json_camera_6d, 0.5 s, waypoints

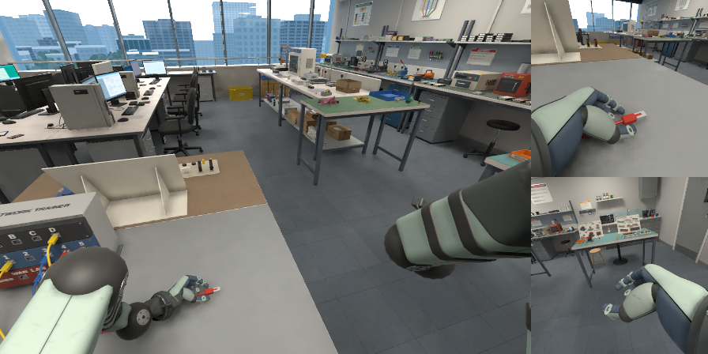R 391 137 527, 17 6 98, 98 12 -17, 19, tips 13 17 104, 13 61 105, 5 36 62, -8 34 56. L -174 332 662, 74 44 51, 27 49 -83, 15, tips 13 -20 105, 13 -59 105, 5 -36 62, -8 -33 55. Base. Camera 1518, 0 -85 -52
{"right": {"position": [0.391, 0.137, 0.527], "rotation": [0.128, -0.991, 0.036, 0.977, 0.120, -0.175], "gripper": 0.019, "thumb": [0.013, 0.017, 0.104], "index": [0.013, 0.061, 0.105], "middle": [0.005, 0.036, 0.062], "ring": [-0.008, 0.034, 0.056]}, "left": {"position": [-0.174, 0.332, 0.662], "rotation": [0.616, -0.749, -0.245, 0.272, 0.493, -0.826], "gripper": 0.015, "thumb": [0.013, -0.020, 0.105], "index": [0.013, -0.059, 0.105], "middle": [0.005, -0.036, 0.062], "ring": [-0.008, -0.033, 0.055]}, "base": [0.000, 0.000, 0.000]}

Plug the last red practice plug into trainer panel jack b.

{"right": {"position": [0.390, 0.137, 0.528], "rotation": [0.129, -0.991, 0.037, 0.977, 0.120, -0.175], "gripper": 0.019, "thumb": [0.013, 0.017, 0.104], "index": [0.012, 0.062, 0.105], "middle": [0.005, 0.037, 0.062], "ring": [-0.008, 0.034, 0.056]}, "left": {"position": [-0.173, 0.331, 0.662], "rotation": [0.617, -0.749, -0.243, 0.272, 0.492, -0.827], "gripper": 0.009, "thumb": [0.013, -0.024, 0.104], "index": [0.013, -0.055, 0.105], "middle": [0.005, -0.036, 0.062], "ring": [-0.008, -0.033, 0.055]}, "base": [0.000, 0.000, 0.000]}
